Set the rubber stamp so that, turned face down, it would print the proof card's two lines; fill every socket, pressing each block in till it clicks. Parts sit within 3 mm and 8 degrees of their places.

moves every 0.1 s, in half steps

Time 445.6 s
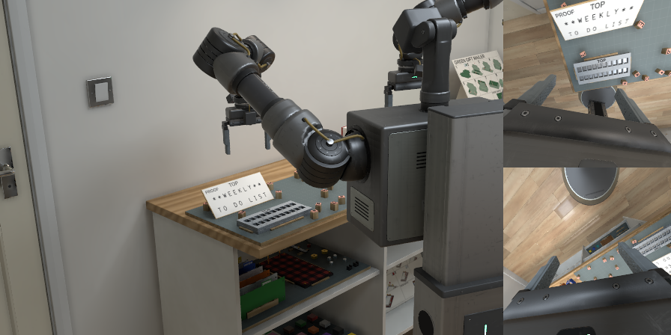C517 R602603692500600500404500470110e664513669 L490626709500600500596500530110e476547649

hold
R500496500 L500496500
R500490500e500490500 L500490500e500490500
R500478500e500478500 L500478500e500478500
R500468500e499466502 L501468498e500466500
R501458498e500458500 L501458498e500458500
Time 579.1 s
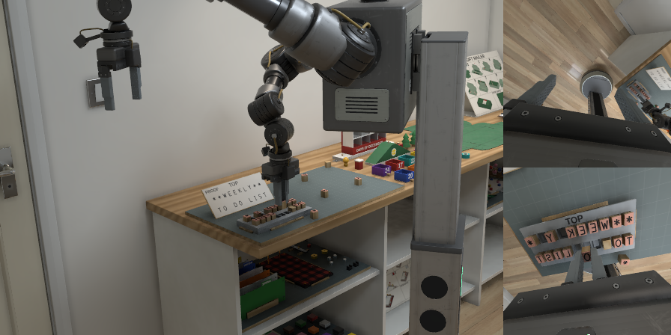C517 R513668708500600499575500566015e518572763 L423569613500600500533500595110e464490567

R500520500e499508494
R502528501
R500526500
R500522500
R499518497
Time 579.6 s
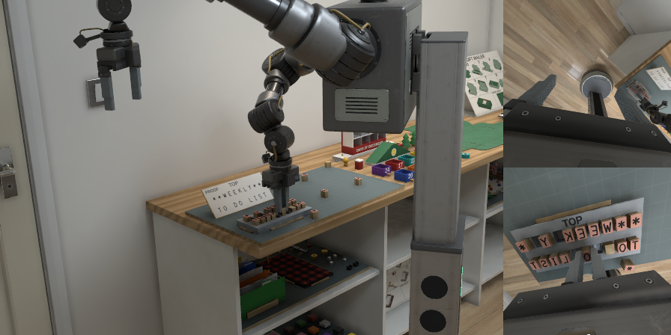C517 R513673708500600499575500566015e518575762 L423569613500600500533500595110e464490567

R499514497
R500514500
R500514500
R500518500
R500518500
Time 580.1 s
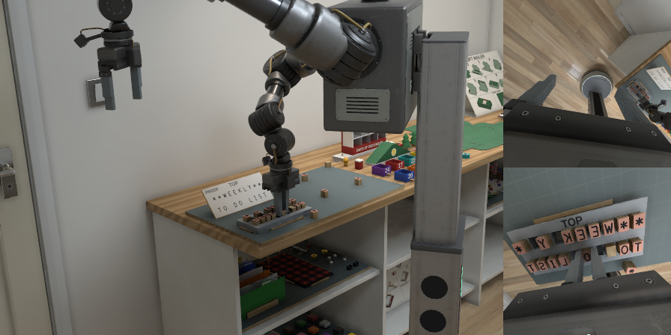C517 R513675708500600500575500566015e519577762 L424569613500600500533500595110e464490567

R500518500500500500500
hold
hold
hold
R500510500500500500510
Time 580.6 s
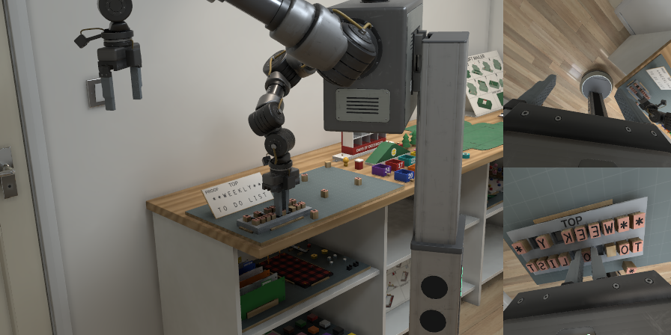C517 R513675708500600500575500566015e519577762 L424569613500600500533500595110e464490567

R500502500500500500515
R500500500
R500492500
R501482498
R502468501
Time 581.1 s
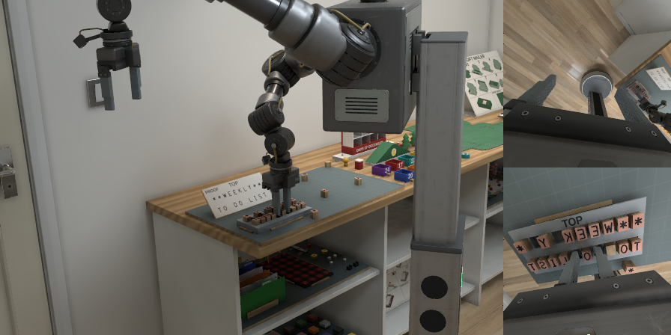C517 R513674708500600500575500566030e518576762 L423569613500600500532500595110e464490567

R494462513
R486466531
R473470561498498499500
R462472590500496500500
R455472608500494500500
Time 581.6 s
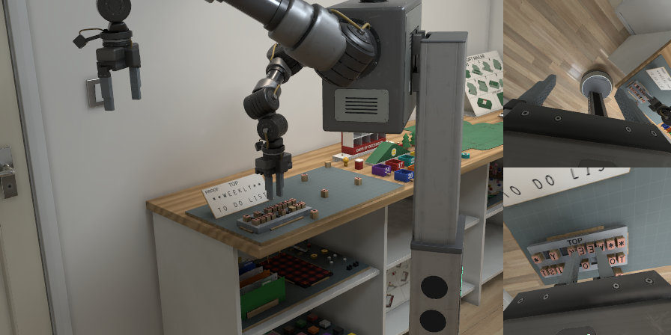C517 R507666721500600500574500568030e523568770 L423569613500600500533500595110e464490567

R452472612500494500500e546446556
R449470613500496500500
R450470611500496500500
R452472612500494500500
R451474614500494500500
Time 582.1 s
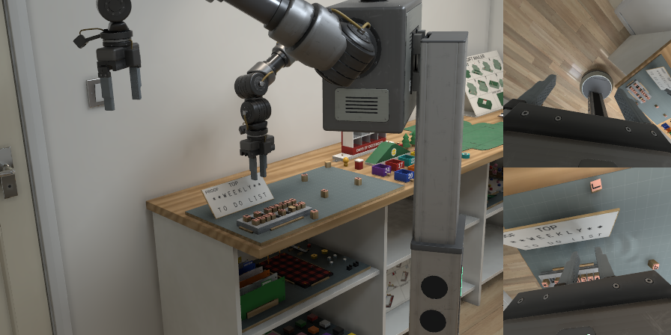C517 R495659748500600499570500571030e533556781 L423569613500600500533500595110e464490567

R451482614502494501500
R451498610502496501500
R459534591502496501500
R471566563
R485572536500498500500
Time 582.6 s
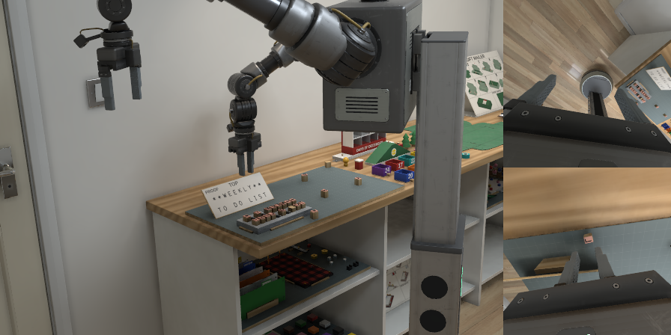C517 R486663769500600500568500573030e534557782 L423569613500600500533500595110e464490567

R493558517e485532483
R499532504
hold
hold
hold
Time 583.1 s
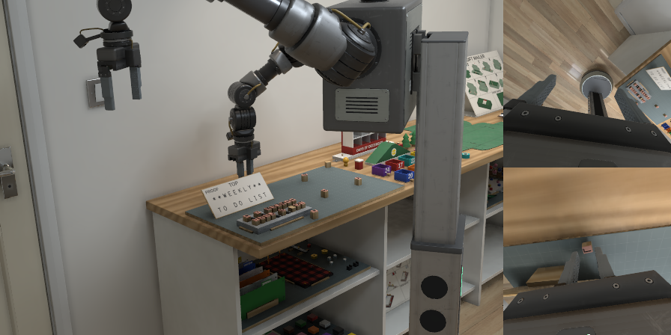C517 R485670772500600500568500573030e532561779 L423569613500600500533500595110e464490567

hold
R500516500500496500500
R500532500500494500500
R503536499
R500528500
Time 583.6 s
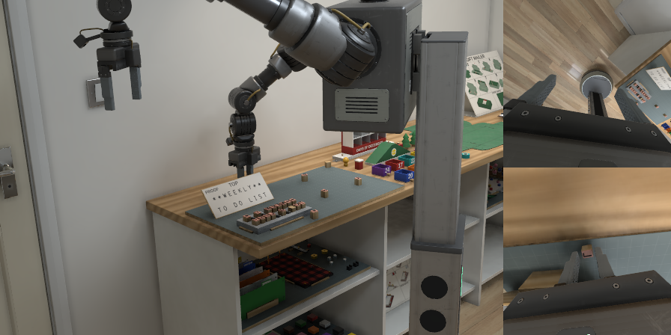C517 R486676772500600500566500575030e531564778 L423569613500600500533500595110e464490567

R500518500
R500510500500500500480
hold
hold
hold
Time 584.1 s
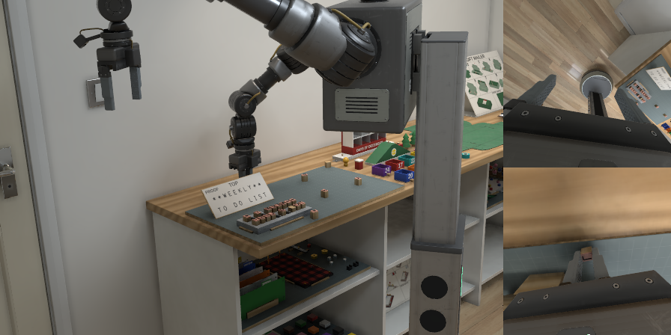C517 R486678772500600500566500575019e531566777 L423569613500600500533500595110e464490567

hold
hold
R500496500
R500482500
R500464500
R500444500
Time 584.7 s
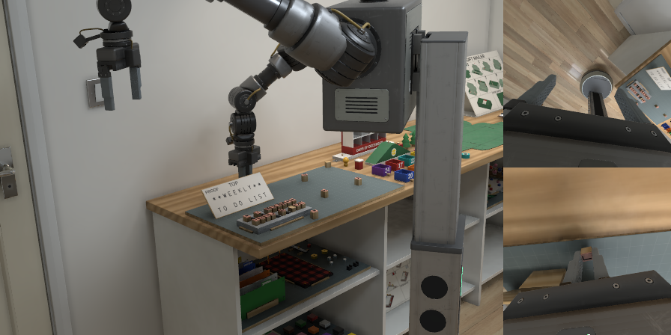C517 R485673772500600500566500575019e531564778 L423569613500600500533500595110e464490567

R500434500
R501438496500496500500
R504448488500492500500
R508444467500478500500
R511436442500462500500e500448507
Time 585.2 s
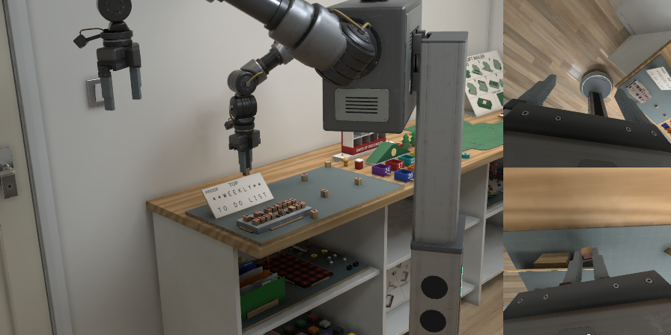C517 R486658768499600500558501581019e534555782 L423569613500600500533500595110e464490567

R519452406501440498500
R527482380501422498500
R528510364501412498500
R528528364498412499500
R527536366498414499500
